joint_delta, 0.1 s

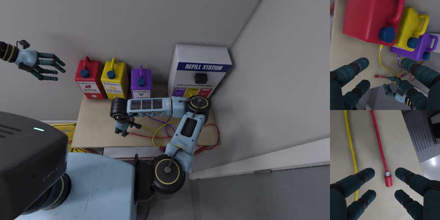R joints 77 36 -99 125 -108 83 115, 327 -74 85, 0 0 -100, -91 41 0, 27, tips 19 -22 131, 19 22 131, -19 22 131, -19 -22 132. L joints 126 66 -123 102 -47 59 -50, 504 203 301, 18 -61 -77, 22 -74 64, 44, tips 19 30 131, 19 -30 131, -19 -30 131, -19 30 131. Torso joints 701. Base. Camera 56 -185 841, 45 -11 -89, -3 -99 11

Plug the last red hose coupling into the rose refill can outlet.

R500501500498500499498499t500500500i500500500m500500501r500500500 L499497501500500498502501t500500500i500500500m500500500r500500500 B500500500
